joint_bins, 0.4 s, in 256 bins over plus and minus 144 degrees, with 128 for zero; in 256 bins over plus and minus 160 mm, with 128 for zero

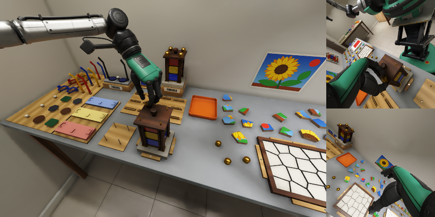R joints 126 80 -64 109 -87 105 -151, 409 -363 418, 1 0 -100, 100 -1 1, 96, tips 15 -12 123, 21 106 124, 4 106 125, -13 107 122, -28 104 102. L joints 123 41 -112 86 144 -81 -85, 484 122 193, 0 1 -100, 51 86 1, 25, tips 15 -27 124, 23 -67 125, 7 -66 125, -10 -39 64, -21 -38 57. Torso joints 207. Base. Head 9 33. Camera 162 14 460, 72 13 -68, 15 -99 -3

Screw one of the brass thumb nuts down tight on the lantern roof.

128 128 128 128 128 128 128 255 128 128 128 128 128 128 128 128 128 128 128 128 128 128 128 143 137 115 147 112 155 175 66 128 128 128 128 128 128 128 127 128 128 127 129 128 128 129 129 128 128 128 128 128
